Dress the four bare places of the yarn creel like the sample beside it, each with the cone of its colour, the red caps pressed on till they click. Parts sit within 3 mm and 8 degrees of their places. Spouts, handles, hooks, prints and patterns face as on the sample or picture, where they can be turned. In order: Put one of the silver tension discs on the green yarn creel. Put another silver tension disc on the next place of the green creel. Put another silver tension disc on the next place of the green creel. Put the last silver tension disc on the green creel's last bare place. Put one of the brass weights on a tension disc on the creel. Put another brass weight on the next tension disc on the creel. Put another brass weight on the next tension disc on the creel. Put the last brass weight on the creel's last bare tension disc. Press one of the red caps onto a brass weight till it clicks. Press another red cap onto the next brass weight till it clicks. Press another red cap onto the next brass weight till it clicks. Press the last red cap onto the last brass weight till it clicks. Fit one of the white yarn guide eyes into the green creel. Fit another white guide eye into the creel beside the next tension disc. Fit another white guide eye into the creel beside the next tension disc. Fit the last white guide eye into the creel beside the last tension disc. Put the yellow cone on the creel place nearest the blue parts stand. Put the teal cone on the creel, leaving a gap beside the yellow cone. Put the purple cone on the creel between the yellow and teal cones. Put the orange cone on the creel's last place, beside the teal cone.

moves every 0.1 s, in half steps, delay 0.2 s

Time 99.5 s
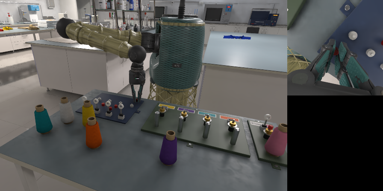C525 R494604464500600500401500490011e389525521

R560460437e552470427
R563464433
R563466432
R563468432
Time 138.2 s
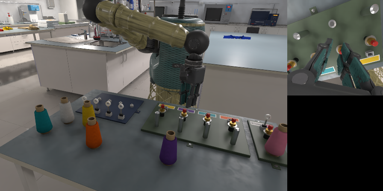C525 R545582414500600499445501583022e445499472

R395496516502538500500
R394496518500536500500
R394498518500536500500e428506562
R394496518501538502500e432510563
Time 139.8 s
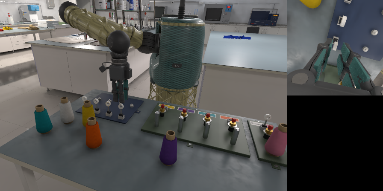C525 R478585424500600500533500595022e400505514

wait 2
R502498499
hold
R502500500
hold
R502502500
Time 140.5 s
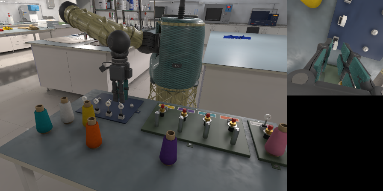C525 R478585424500600500533500595022e400504513

R502510500
R500522502
R500534502
R500540500
R500534500
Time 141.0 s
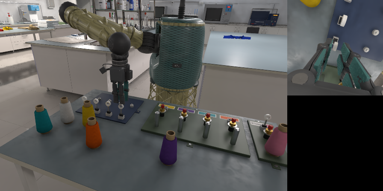C525 R478587424500600500533500595022e400505513

R502526500
R501514502
R500506500
hold
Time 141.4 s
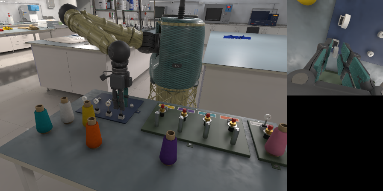C525 R478595424500600501533499595022e400508511

R502500500
R502500500498500501478
hold
R500498500500500500500
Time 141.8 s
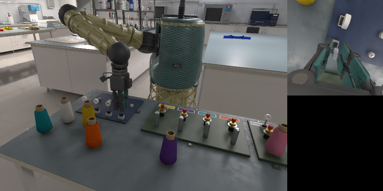C525 R478596424500600500533500595022e400508511

hold
hold
hold
R502486500
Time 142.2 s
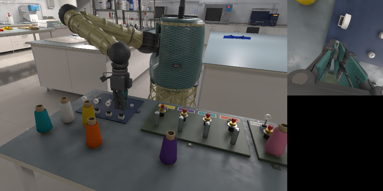C525 R478595424500600500533500595007e400508511

R504468501
R508442502e502484509
R519424507
R543426517
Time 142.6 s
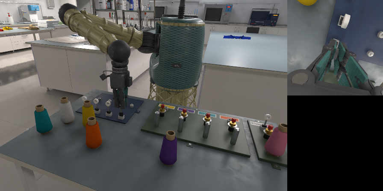C525 R478592424500600500533500595007e400506512

R568442526
R587468531
R598492536e536476464
R602508539
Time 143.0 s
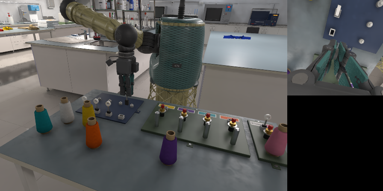C525 R486578428499600499532501595007e403500512

R600516538
R590516534
R579514529e550466467
R575516528e575418482
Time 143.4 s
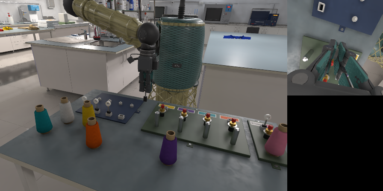C525 R507578436499600500533501595007e412494504

R577522528e614374492
R572526527e623378496
R543528517e588426496
R515524506e544468497
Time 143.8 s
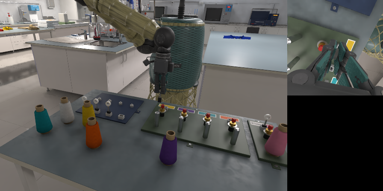C525 R524583442500600500532500595007e430477499

R500514502e513492499
R500504500e502498500
hold
hold
